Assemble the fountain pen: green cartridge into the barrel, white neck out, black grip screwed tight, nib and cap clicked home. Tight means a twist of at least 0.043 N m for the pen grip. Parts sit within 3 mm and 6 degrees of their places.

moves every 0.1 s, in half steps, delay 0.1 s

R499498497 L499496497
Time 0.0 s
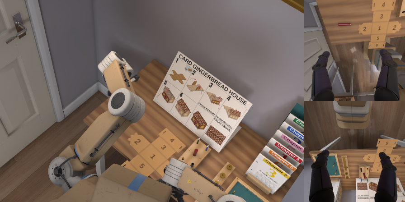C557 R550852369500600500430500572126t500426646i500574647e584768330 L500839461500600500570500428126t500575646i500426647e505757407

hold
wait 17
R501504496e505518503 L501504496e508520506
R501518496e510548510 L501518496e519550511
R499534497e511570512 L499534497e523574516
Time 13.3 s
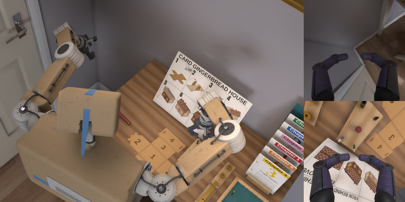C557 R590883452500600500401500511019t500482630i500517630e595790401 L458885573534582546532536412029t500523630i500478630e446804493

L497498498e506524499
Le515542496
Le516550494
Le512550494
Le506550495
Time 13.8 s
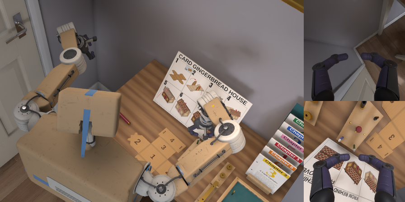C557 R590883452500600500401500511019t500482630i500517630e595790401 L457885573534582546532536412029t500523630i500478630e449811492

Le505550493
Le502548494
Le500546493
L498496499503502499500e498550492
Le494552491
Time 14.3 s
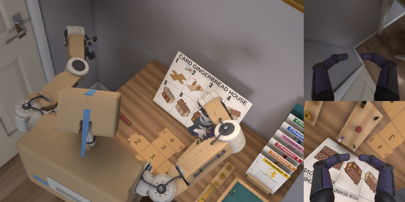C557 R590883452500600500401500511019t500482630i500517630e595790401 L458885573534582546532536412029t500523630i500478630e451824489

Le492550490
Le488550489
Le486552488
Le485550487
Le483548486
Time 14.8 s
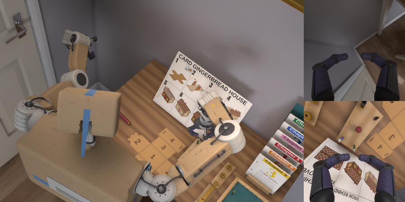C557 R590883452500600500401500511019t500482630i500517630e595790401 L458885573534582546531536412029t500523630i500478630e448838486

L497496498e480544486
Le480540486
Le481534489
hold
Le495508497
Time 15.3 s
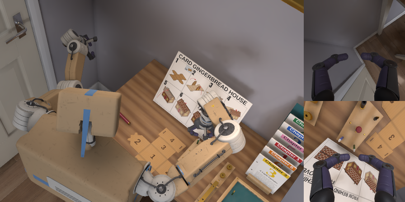C557 R590883452500600500401500511019t500482630i500517630e595790401 L458885573534582545531536412029t500523630i500478630e443850483

hold
hold
hold
hold
Le491506499
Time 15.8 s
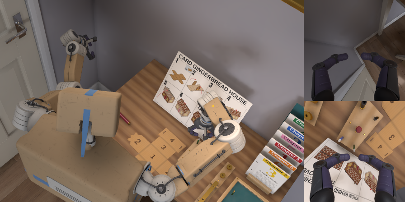C557 R590883452500600500401500511019t500482630i500517630e595790401 L458885573535582546531536412029t500523630i500478630e442852482

Le483516496
Le482516498
Le481512499
Le482506502
Le479504505
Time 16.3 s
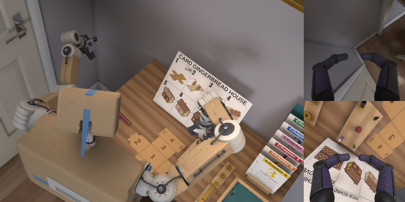C557 R590883452500600500401500511019t500482630i500517630e595790401 L457885573534582546531536412029t500523630i500478630e438856481

Le477500509
Le478496511
Le475492515
Le470490518
Le466484521
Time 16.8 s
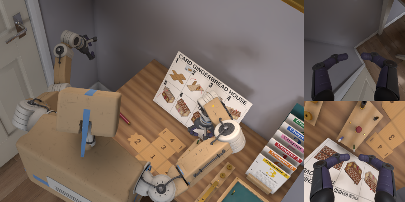C557 R590883452500600500401500511019t500482630i500517630e595790401 L457885573534582546531537412029t500523630i500478630e432856482

Le463480523
Le460476526
L499496497e457472527
Le456468525
Le456464525
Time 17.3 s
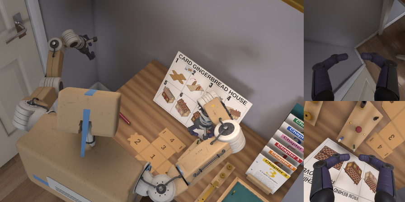C557 R590883452500600500401500511019t500482630i500517630e595790401 L458885573534582547531537413029t500523630i500478630e422852487

Le460464523
L507500486500506500500e474478514
L524504473503514502500
L536506462505520503500
L543508455504522505500
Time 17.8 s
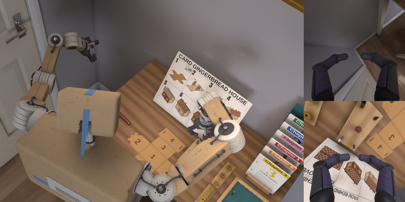C557 R590883452500600500401500511019t500482630i500517630e595790401 L461886570536581546525539411029t500523630i500478630e414848490

L546510447503524507500
L548508441503526507500
L547506435503528507500
L548500434500528507500e508496503
L546496432497528508500e477462526
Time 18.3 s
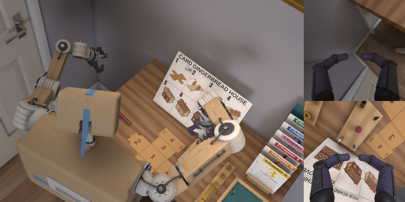C557 R590883452500600500401500511019t500482630i500517630e595790401 L474889554541583539500543410029t500523630i500478630e419854487

L536496433493526510500e463442536
L531496427490526510500e473436535
L532494425489528509500e488436531
L532492422488528511500e501436527
L530488421488526511500e516438523
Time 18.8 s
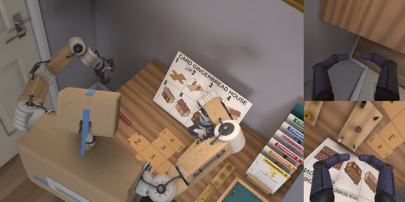C557 R590883452500600500401500511019t500482630i500517630e595790401 L485889534540588524474536411029t500523630i500478630e412841494

L530488421488526511500e525448517
L530490421486526510500e531450514
L529492423488524511500e539454510
L530492421489524512500e547458506
L530498421488524514500e559462502
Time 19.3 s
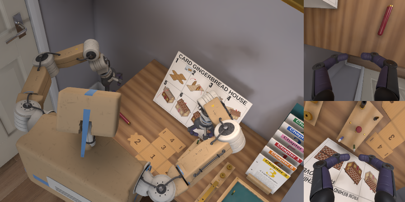C557 R590883452500600500401500511019t500482630i500517630e595790402 L494888513534594506450523417029t500523630i500478630e418828498

L530504424491522516500e561468496
L529512426495520518500e573474489
L528520427498518520500e585474483
L524524437501514523500e587476475
L521526444504512522500e585476468
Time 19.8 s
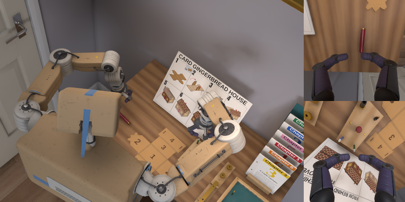C557 R590883452500600500401500511019t500482630i500517630e595790401 L502892492517598496432509427029t500523630i500478630e436819496

L517528454505510521500e575478464
L516526460506508519500e573482461
L510516475505504513500e553490469
L503504488
hold
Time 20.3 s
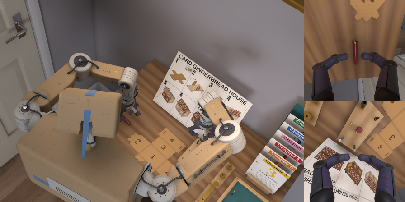C557 R590883451500600500401500511019t500482630i500517630e595790401 L506899482500600500427500432029t500523630i500478630e456814488

L496498499
hold
hold
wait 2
L497498501
hold
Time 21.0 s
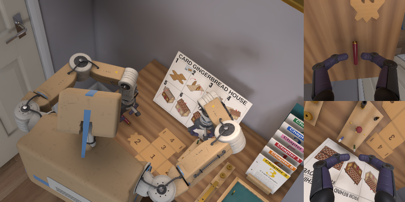C557 R590883452500600500401500511019t500482630i500517630e595790401 L506899482500600500427500432029t500523630i500478630e456814487

hold
L497498498
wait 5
R496506499 L497504498
R496516499 L497512498e505502496
R497528501 L498524496e509500494
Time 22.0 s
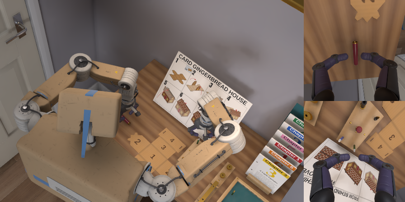C557 R590884452500600500401500511019t500482630i500517630e595791402 L506899482500600500427500432029t500523630i500478630e456814487

R496536502 L497530493500498500500e507502493
R496534499 L496528495e506508495
R496526499 L497522498e505510496
R497520498e503528507 L497518498e502508497
R497514498e505530503 L498514499
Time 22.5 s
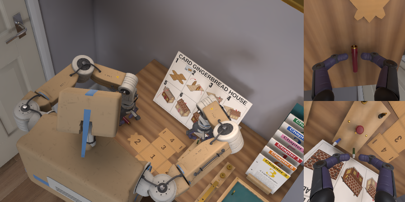C557 R590893452500600500401500511019t500482630i500517630e595796404 L506907482500600500427500431029t500523630i500478630e458816486

R498506499e498514506 L498506499
Re495506507
hold
hold
Lt500496500i500505500
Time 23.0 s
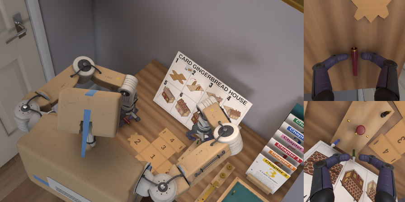C557 R590895452500600500401500511019t500482630i500517631e596799404 L506909482500600500427500431029t500523630i500478630e458816486

hold
Li500505500
Lt500497500i500505500
Lt500497500i500505500
Lt500497500i500505500
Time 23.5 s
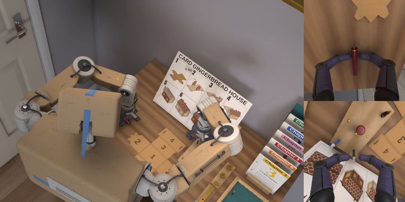C557 R590895452500600500401500511019t500482630i500517631e596799404 L506909482500600500427500431018t500518630i500484631e458816486

Lt500497500i500505500
Lt500496500i500502500
Lt500498498i500505497
Lt500493495i500513492
Lt500488491i500521485
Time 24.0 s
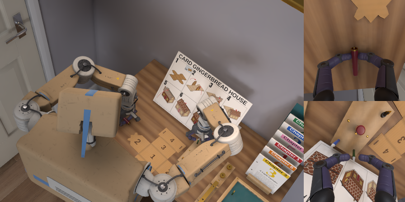C557 R590895452500600500401500511019t500482630i500517631e596799404 L506909482500600500427500431012t500516630i500487631e458816486

Lt500487491i500521485
Lt500486492i500521486
L496494499i500521487
L496488499
L498482499
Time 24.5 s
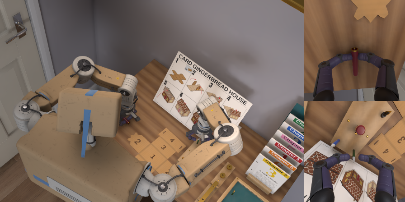C557 R590895452500600500401500511019t500482630i500517631e596799404 L506909482500600500427500431009t500515629i500489629e458816486

L498480499
L498484499
hold
hold
hold
Rt500505500i500495500 L498492496498498496500
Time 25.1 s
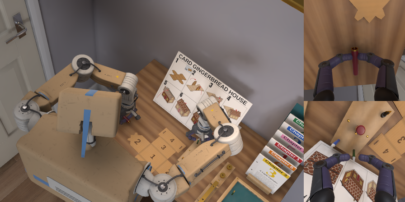C557 R590895452500600500401500511019t500482630i500517631e596799404 L506906482500600500427500431009t500514629i500489630e457814486

L501484496494498491500
Ri500495500 L508474496490496483500
Rt500503500i500495500 L513466492484494477500
Rt500503500i500495500 L517460490482492473500
Ri500495500 L520460489480492472500
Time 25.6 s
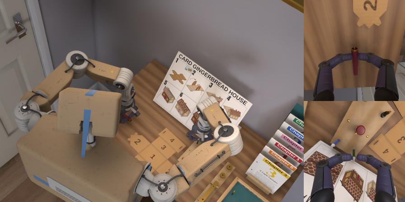C557 R590895452500600500401500511008t500487630i500512631e596799404 L508901481512599493430503429009t500514629i500489630e450814491

Rt500503500i500495500 L523464487477492470500
Rt500500499i500498498 L525472485478492468500
Rt500502498i500496497 L521484488480492469500
L517490490479494471500
Rt500504498i500495497 L517492490478492468500e448538508
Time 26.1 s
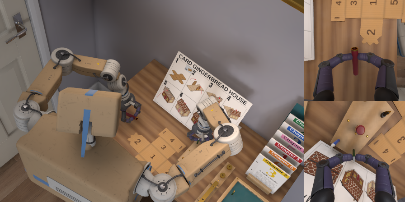C557 R590895452500600500401500511004t500488630i500509631e596799404 L516893477539589477437508423009t500514629i500489630e435819497

R497496498i500495498 L515492489478492468500
R497484498t500503499 L515494489480492469500
R498470499 L518496488480492469500
R498456499 L521496488480492469500
R498442499 L521498488480492469500
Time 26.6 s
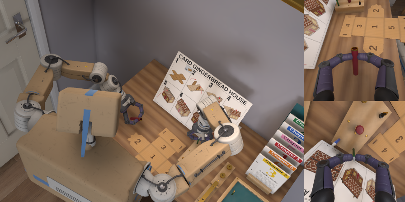C557 R589892452500600500401500511003t500489629i500509631e596798403 L522891474564568465445509417008t500514629i500489630e422831497

R496422499 L521498488478492468500
R486412500 L522498486480492469500
R453428509 L522498486480490469500
R420458521e457464534 L523498484480490469500
R401478527e447470546 L522498486478492468500
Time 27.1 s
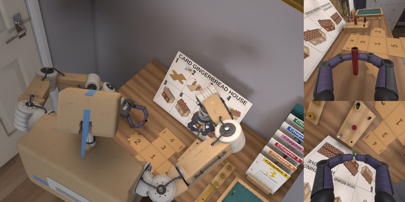C557 R585873453500600501401500512003t500489630i500509631e594787402 L529890471583540460454506411008t500514629i500489630e417846491

R397492526e446488550 L522498486480492469500
R395498525 L521500488482492470500
R396498528 L518500488484492474500
R396498528 L512506489488494482500
R398498525 L507510493494496491500
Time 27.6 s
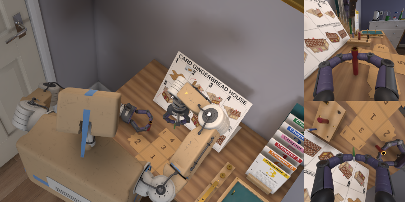C557 R557871461500600500401500512003t500489630i500509631e579783414 L535890468592508462462501408008t500514629i500489630e418860482

R408500521 L503512495498498496500i500522485
R424502518 L501514496
R453508512 L502508497
R479516502 L501502498
R496512499
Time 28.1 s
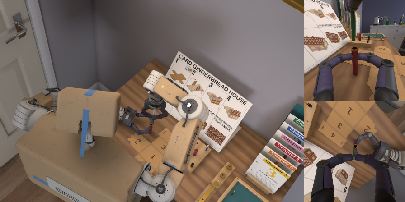C557 R535872467500600500401500512003t500489630i500509631e564786424 L537893467593503463463500407008t500514629i500489630e421863478

hold
hold
hold
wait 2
R503498495
hold
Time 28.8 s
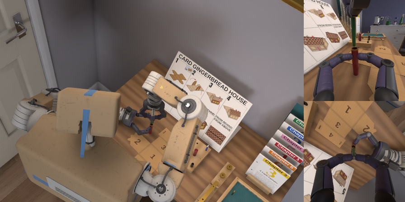C557 R534874467500600500401500511003t500489630i500509631e563787425 L537893467593503463463500407008t500514629i500489630e421863478

hold
hold
hold
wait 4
R502504497501500506500
R502514497502500511500
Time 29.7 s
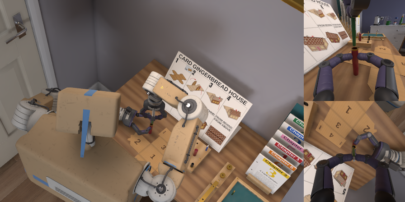C557 R535874467499600500401499511003t500489630i500509631e564787424 L537893467593503463463500407008t500514629i500489630e421863478

R502524497500500510500
R499530497e504518505
R498536499
R497538498
R499534497
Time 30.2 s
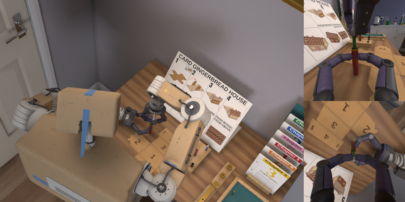C557 R535883467494600500401494511003t500489630i500509631e567792425 L537893467593503463463500407008t500514629i500489630e421863478

R499526497
R499512497
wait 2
R499498497t500502499i500496498
Rt500501500i500499500
Rt500499500i500501500
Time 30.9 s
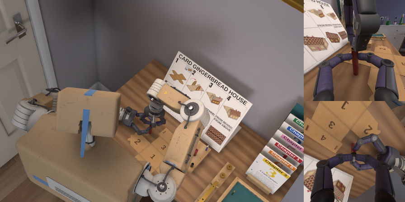C557 R534888467494600500401494511003t500489630i500509631e567796426 L537893467593503463463500407008t500514629i500489630e421863478

Rt500497500i500503500
Rt500494500i500505499
Rt500489501i500512499
Rt500493500i500509500
Rt500497500
